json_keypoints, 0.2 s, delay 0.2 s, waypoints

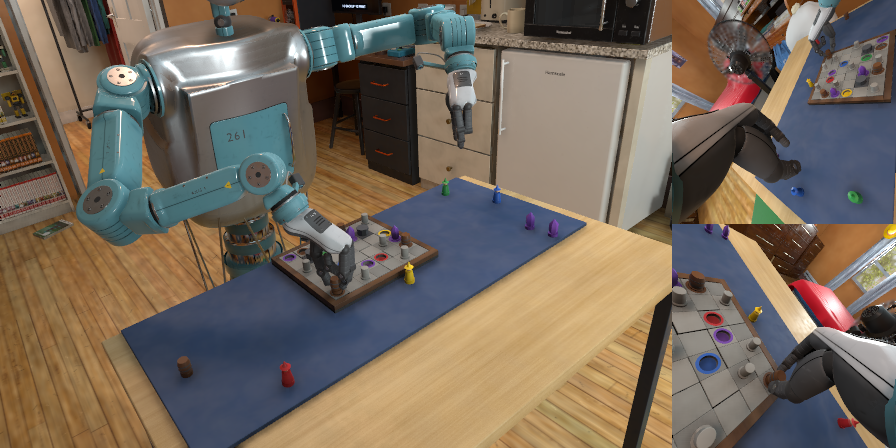R 598 -97 829, 0 0 -100, 92 40 0, 6, tips 15 31 124, 16 60 125, 7 44 66. L 502 310 948, 1 0 -100, -81 59 0, 14, tips 15 -26 124, 16 -68 126, 6 -43 74. Base. Camera 1234 -482 1341, -74 47 -48, 58 81 -11
{"right": {"points": [598.2, -97.1, 949.3, 586.5, -102.1, 829.3, 610.5, -91.7, 829.3], "thumb": [15.4, 31.0, 124.5], "index": [15.6, 60.4, 125.4], "middle": [6.5, 44.0, 66.3]}, "left": {"points": [500.9, 310.0, 1067.9, 487.8, 320.2, 947.8, 515.5, 299.9, 948.0], "thumb": [14.9, -26.2, 124.2], "index": [15.5, -67.7, 125.8], "middle": [6.1, -43.4, 74.0]}, "base": [0.0, 0.0, 0.000]}

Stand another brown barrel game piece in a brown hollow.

{"right": {"points": [598.3, -96.8, 941.6, 589.3, -100.6, 821.6, 607.7, -92.6, 821.6], "thumb": [16.0, 37.1, 123.1], "index": [16.2, 55.4, 124.2], "middle": [6.4, 43.9, 66.1]}, "left": {"points": [501.3, 310.0, 1068.4, 487.5, 320.4, 948.4, 515.9, 299.4, 948.5], "thumb": [14.9, -26.4, 124.2], "index": [14.5, -67.6, 125.8], "middle": [6.7, -43.7, 72.6]}, "base": [0.1, -0.6, 0.000]}
